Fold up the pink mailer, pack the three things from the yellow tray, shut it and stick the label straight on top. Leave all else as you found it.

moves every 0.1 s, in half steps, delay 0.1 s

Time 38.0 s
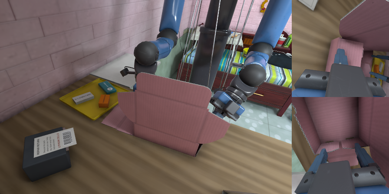C535 R501608376498600498465498406081e526560452 L554603348441571462419450530000e632565437

L493506491500502500540
L487506487500504498540
L488508485500502498540
L493508489502500498540
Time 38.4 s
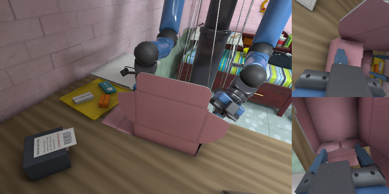C535 R501608376498600498465498406081e526560452 L553603348441571463420449531000e632565435

L495504492502500498536
hold
L484506500497500490500
L472508503492500481500
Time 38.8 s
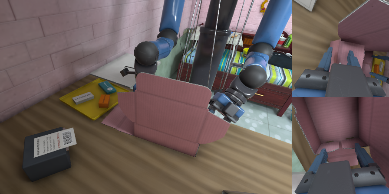C535 R501608376498600498465498406081e526560452 L553603347441572463419450531046e631565434

L468512501489500473500
L474516499488500467500
L481522496488500465500
L487532495486500465500
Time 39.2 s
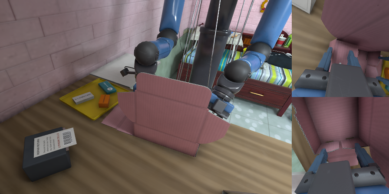C535 R501608376498600498465498406081e526560452 L548605348455579457412469534046e627564432

L491542493486500465500
L493550491488500467500
L495536488494500479500
L495520494
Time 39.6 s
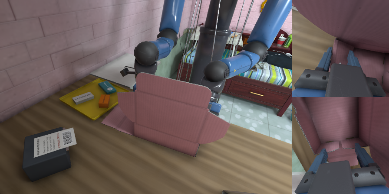C535 R501608376498600498465498406081e526560452 L547612347477583449407497536047e620563429

hold
hold
hold
L504518496500500500490
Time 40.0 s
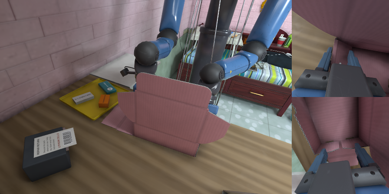C535 R501608376498600498465498406081e526560452 L547614347480583448407500536047e619562428

L511528493500498496490
L517534492497498486484
L515530492494500479500
L507520493494500485500
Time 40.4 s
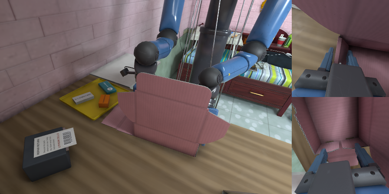C535 R501608376499600498465498406081e526560452 L549618347485583446407507536034e619562428

hold
hold
hold
hold
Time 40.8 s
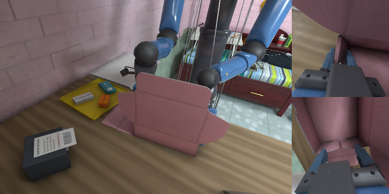C535 R501608376499600498465498406081e526560452 L549618347487582444407509536033e618562428

hold
L506512495501498494490
L506508495
L506506495
hold
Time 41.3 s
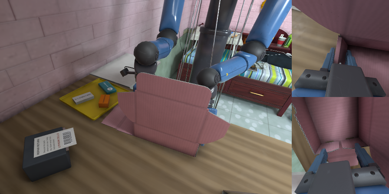C535 R501608376499600498465498406081e526560452 L549618347487582445407509536033e618562428

L504510496502498496490
L504508496504498502490
L502510496504498504490
L500508496505498506490
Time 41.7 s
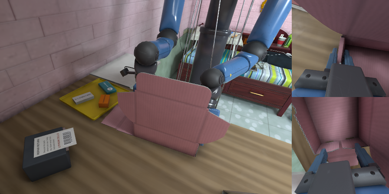C535 R501608376498600498466498406081e526560452 L550618346482582446407504536019e620563429

L500508496504498502492
L498508496502498498493
L498508496502500498494
L496508496502500500494
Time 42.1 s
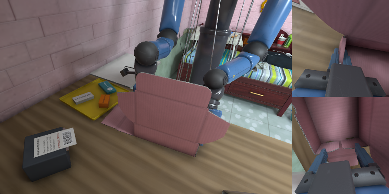C535 R501608376498600498466498406081e526560452 L551618346480583447407500536013e621563429

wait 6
L496514496
L496518496
L498524498
L498530498
L498542498
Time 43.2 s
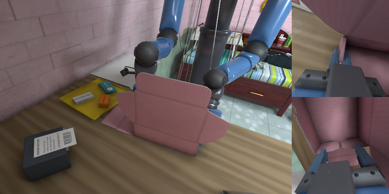C535 R501608376498600498466498406081e526560452 L551618346480583447407500536013e621563429

L498552500
L500564502502500500509
L500570504
L500568504
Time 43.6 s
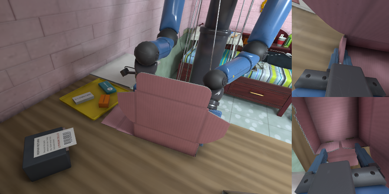C535 R501608376498600498466498406081e526560451 L551619346479582446407500536014e621563429

L500558502504498500500
R495508490502500500500 L495508492502500500500
hold
hold
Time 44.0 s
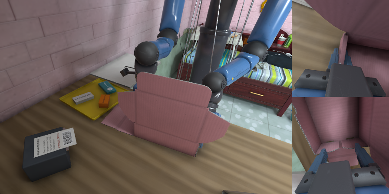C535 R501608376498600499466499406081e526560451 L551622347481584450407500536014e620563428

R498508502
hold
hold
R503490508502500498500 L502508502496498500500
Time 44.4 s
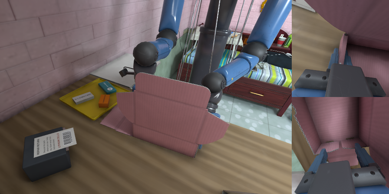C535 R500608375498600499466499406082e526560451 L550621345480583448407500536014e620563429

R505474512502500496500 L507514505494498501500
R503478506
R502492502
L507514505
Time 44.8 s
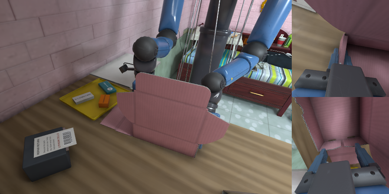C535 R501604377500600500466500406082e526560452 L550621346481583448407500535014e621563429

hold
hold
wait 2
R502498500
hold
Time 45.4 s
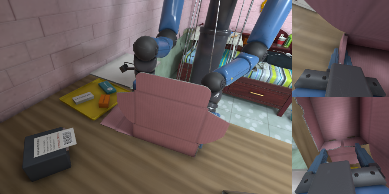C535 R501604377500600500466500406082e526560452 L550621346481583448406500535014e621563429

hold
hold
R488498505500514500460 L504508498496500502490
R475494513500530500460 L501502494
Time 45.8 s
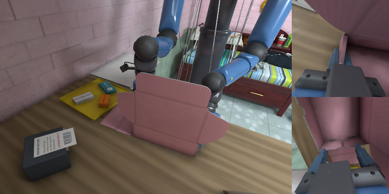C535 R501604377500600500465500407082e526560452 L550621346480583448406500535014e621563429

R468494518500536500460 L499500492496500500500
R468494518500536500500
R469494515500536500500
R469496513500538500500 L502502498
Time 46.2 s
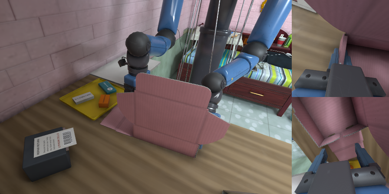C535 R494602381500600500441500420082e525560453 L550621345480583447406500535013e621563429

R469498509502536500500 L512502495
R470502505502536500460 L521502490
R470504503500536500460 L525502489
R470504501500536500460 L523502489
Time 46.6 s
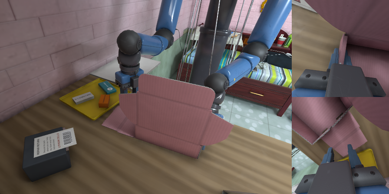C535 R488602383501600500420501440042e522560453 L553621344480583447406500535013e622563429

R470504501500536500460 L515508494
R472504501500536500465 L508512497
R470504501500536500500
R470504499500536502500
